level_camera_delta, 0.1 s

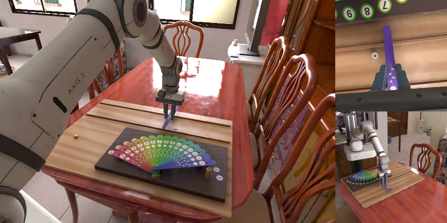R 23 460 737, 0 100 0, -95 0 31, 19. Base. Camera 513, 2 51 86, 100 -3 0

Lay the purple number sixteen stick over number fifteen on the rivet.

R504464469501515501496 B500500500
